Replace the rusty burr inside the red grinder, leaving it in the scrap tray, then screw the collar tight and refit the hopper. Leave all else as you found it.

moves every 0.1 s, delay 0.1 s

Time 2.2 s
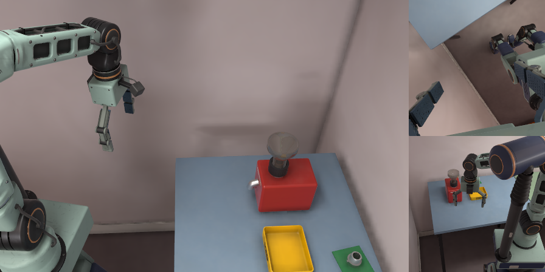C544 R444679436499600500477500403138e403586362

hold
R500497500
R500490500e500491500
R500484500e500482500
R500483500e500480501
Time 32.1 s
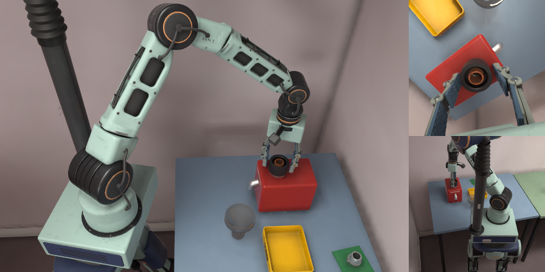C544 R557721444500600500409500541068e483603437

R500500500500553501500
R500501500500548501500e494511517
R500500500500528500500
R500500500500509500500
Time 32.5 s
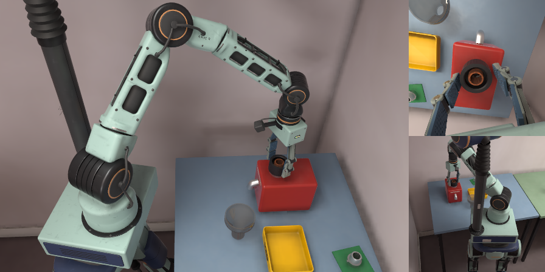C544 R557721444500600500463500593068e481607444

hold
hold
R500500501500499500460
R500500500500500500460
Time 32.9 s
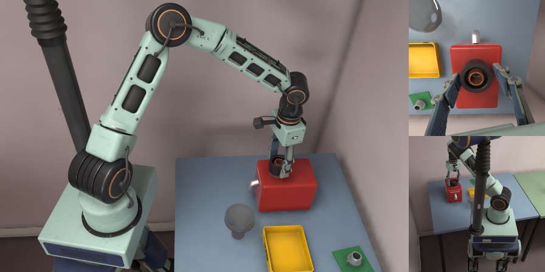C544 R557721444500600500471500596068e481608445

R500500500500500500460
R499500502500500500460
R499501502500500500490
R499501502500500500490
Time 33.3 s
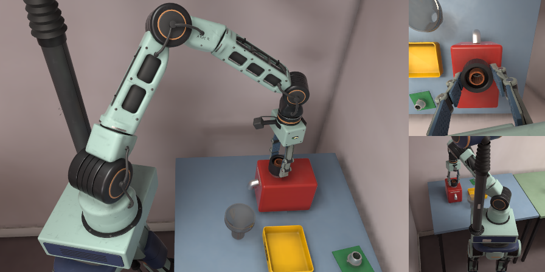C544 R557721444500600500471500596057e480608445

R499501502500495500490
R499500502500475500500
R499500502500456500500
R499500502500448500500
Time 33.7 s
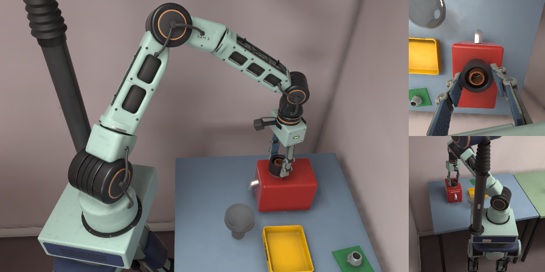C544 R557721444500600500457500590057e481607443

R499500502500446499500
R499500502500446499500
R499500502500446499500
R499500502501446499500
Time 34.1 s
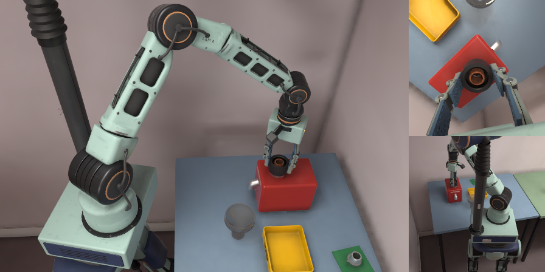C544 R557721444500600499406500533057e484603436

R499499501501446500500
R499499501501446500500
R499499501501446499500
R499499501501446500500
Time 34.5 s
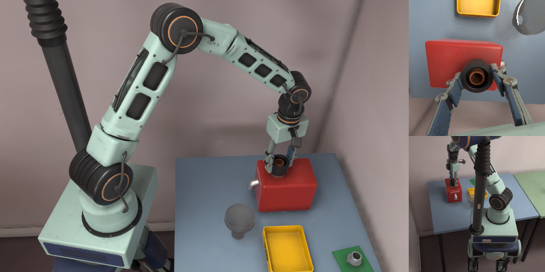C544 R557721444500600499411500455057e486600429

R499499501501446500500
R499499501501447500500e504496488
R499499501501447500500
R499499501501447500500
